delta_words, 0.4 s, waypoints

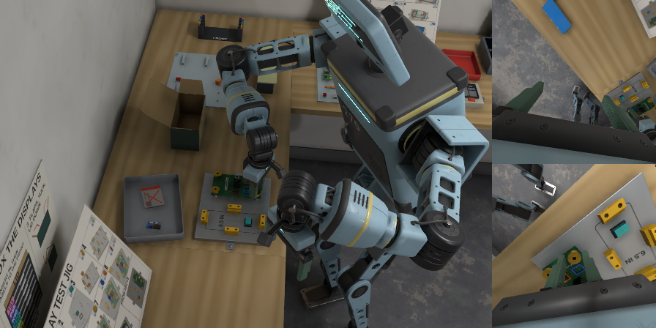R 98 1377 1257, 0 100 0, -48 0 -88, 30. L 144 1124 831, 0 100 0, -53 0 85, 110. Base. Camera 1430, 3 71 70, 100 -5 0

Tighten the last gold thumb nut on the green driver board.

R right 1 ccw 51 L right 0
